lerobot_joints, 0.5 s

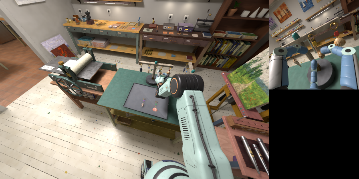R joints -14 63 88 10 -68 142, 766 151 197, 100 8 5, 8 -53 -84, 39, tips 0 -28 133, 24 14 133, -24 14 132. Torso joints 320. Base. Camera 42 229 767, 62 16 -77, 24 -97 0
{"j1.pos": -13.8, "j2.pos": 62.7, "j3.pos": 88.3, "j4.pos": 9.9, "j5.pos": -68.3, "j6.pos": 142.4, "grip.pos": 28, "thumb_x.pos": 0.0, "thumb_y.pos": -27.8, "thumb_z.pos": 132.9, "index_x.pos": 24.1, "index_y.pos": 13.7, "index_z.pos": 132.8, "middle_x.pos": -24.1, "middle_y.pos": 13.8, "middle_z.pos": 132.1, "t1.pos": 320.0, "forward.pos": 0.0, "left.pos": 0.0, "turn_left.pos": 0.0}

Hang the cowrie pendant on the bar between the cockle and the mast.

{"j1.pos": -13.9, "j2.pos": 62.1, "j3.pos": 90.2, "j4.pos": 10.0, "j5.pos": -69.7, "j6.pos": 142.6, "grip.pos": 28, "thumb_x.pos": 0.0, "thumb_y.pos": -28.2, "thumb_z.pos": 133.6, "index_x.pos": 24.3, "index_y.pos": 13.8, "index_z.pos": 132.7, "middle_x.pos": -24.3, "middle_y.pos": 14.0, "middle_z.pos": 132.1, "t1.pos": 320.0, "forward.pos": 0.2, "left.pos": 0.1, "turn_left.pos": 0.0}
